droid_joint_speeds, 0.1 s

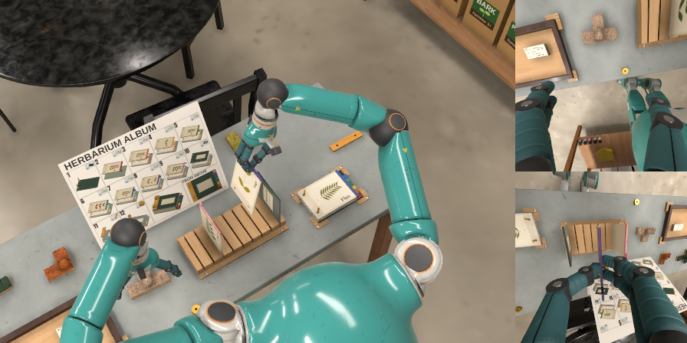R joints 125 43 -61 83 -65 95 151, 469 36 308, -8 29 -95, -23 93 30, 0, tips 0 -7 145, 12 7 146, -12 7 146. L joints 90 130 -45 136 -53 92 -53, 271 364 243, -1 1 -100, 0 -100 -1, 126, tips 0 75 145, 12 -74 147, -12 -74 147. Torso joints 412. Base. Camera -402 269 1620, 53 -15 -83, -32 -95 -3

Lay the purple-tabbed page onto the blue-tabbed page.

[-0.57, 0.69, 0.40, 0.32, 0.34, -0.27, -0.40, 1.00, 0.000, 0.000, 0.000, 0.000, 0.000, 0.000, 0.000, 0.000, 0.000, 0.00, 0.00, 0.00, 0.00, 0.00, 0.00, 0.00, 0.00, 0.000, 0.000, 0.000, 0.000, 0.000, 0.000, 0.000, 0.000, 0.000, 0.000, 0.000, 0.000, 0.00]
